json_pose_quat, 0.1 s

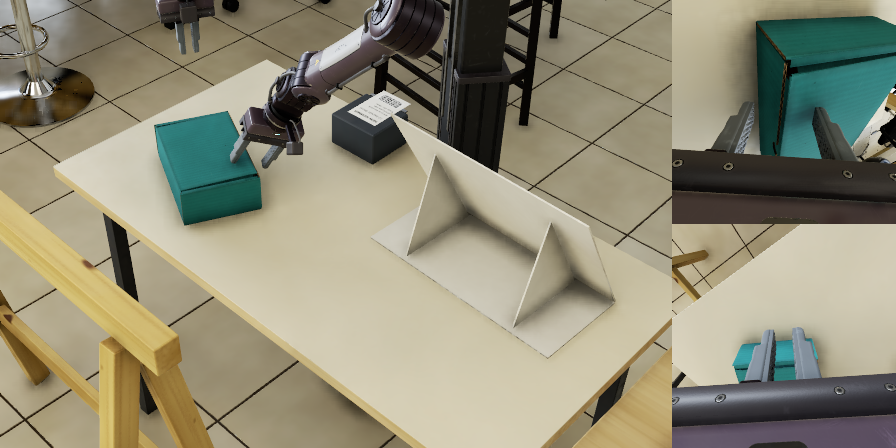R 495 -32 186, 1 0 -100, -98 -20 -1, 16. L 386 236 83, 45 -21 -86, 89 21 41, 58. Base. Camera 404 1811 1240, -9 -76 -65, -99 12 0
{"right": {"position": [0.495, -0.032, 0.186], "rotation": [0.003, -0.776, 0.631, -0.002], "gripper": 0.016}, "left": {"position": [0.386, 0.236, 0.083], "rotation": [0.251, 0.627, 0.735, 0.068], "gripper": 0.058}, "base": [0.000, 0.000, 0.000]}

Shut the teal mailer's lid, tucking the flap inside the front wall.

{"right": {"position": [0.496, -0.031, 0.185]}, "left": {"position": [0.386, 0.236, 0.078], "rotation": [0.250, 0.627, 0.735, 0.067], "gripper": 0.057}, "base": [0.000, 0.000, -0.001]}
